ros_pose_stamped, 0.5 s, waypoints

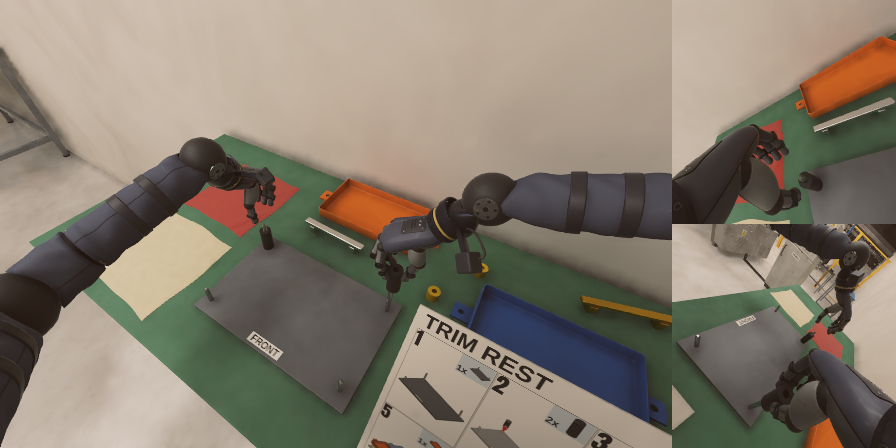R 478 -86 146, 0 0 -100, 26 97 0, 19, tips 15 27 124, 21 60 126, 4 61 126, -12 54 122, -28 56 109. L 652 204 134, 0 0 -100, -97 26 0, 49, tips 15 -15 125, 21 -78 126, 4 -78 125, -12 -79 122, -27 -80 109. Base. Head 3 45. Camera 132 4 616, 71 4 -71, 5 -100 0
right_pose: {position: {x: 0.4780, y: -0.0860, z: 0.1461}, orientation: {x: 0.131, y: 0.991, z: -0.002, w: 0.001}}
right_gripper: {position: 0.0187}
right_thumb: {thumb_x: 0.0150, thumb_y: 0.0272, thumb_z: 0.1244}
right_index: {index_x: 0.0209, index_y: 0.0604, index_z: 0.1260}
right_middle: {middle_x: 0.0039, middle_y: 0.0613, middle_z: 0.1255}
right_ring: {ring_x: -0.0123, ring_y: 0.0542, ring_z: 0.1218}
right_little: {little_x: -0.0278, little_y: 0.0557, little_z: 0.1090}
left_pose: {position: {x: 0.6524, y: 0.2041, z: 0.1344}, orientation: {x: 0.609, y: -0.793, z: 0.000, w: 0.003}}
left_gripper: {position: 0.0486}
left_thumb: {thumb_x: 0.0145, thumb_y: -0.0148, thumb_z: 0.1245}
left_index: {index_x: 0.0213, index_y: -0.0783, index_z: 0.1258}
left_middle: {middle_x: 0.0042, middle_y: -0.0784, middle_z: 0.1254}
left_ring: {ring_x: -0.0124, ring_y: -0.0790, ring_z: 0.1217}
left_little: {little_x: -0.0271, little_y: -0.0805, little_z: 0.1089}
base: {forward: 0.0000, left: 0.0000, turn_left: 0.000}
head: {pan: 0.053, tilt: 0.785}

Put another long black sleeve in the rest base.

right_pose: {position: {x: 0.4764, y: -0.0857, z: 0.1297}, orientation: {x: 0.131, y: 0.991, z: 0.002, w: 0.000}}
right_gripper: {position: 0.0042}
right_thumb: {thumb_x: 0.0173, thumb_y: 0.0472, thumb_z: 0.1182}
right_index: {index_x: 0.0200, index_y: 0.0455, index_z: 0.1202}
right_middle: {middle_x: 0.0044, middle_y: 0.0545, middle_z: 0.1227}
right_ring: {ring_x: -0.0123, ring_y: 0.0541, ring_z: 0.1218}
right_little: {little_x: -0.0277, little_y: 0.0556, little_z: 0.1090}
left_pose: {position: {x: 0.6523, y: 0.2041, z: 0.1345}, orientation: {x: 0.609, y: -0.793, z: 0.001, w: 0.003}}
left_gripper: {position: 0.0490}
left_thumb: {thumb_x: 0.0146, thumb_y: -0.0149, thumb_z: 0.1245}
left_index: {index_x: 0.0213, index_y: -0.0785, index_z: 0.1258}
left_middle: {middle_x: 0.0041, middle_y: -0.0787, middle_z: 0.1254}
left_little: {little_x: -0.0270, little_y: -0.0806, little_z: 0.1088}
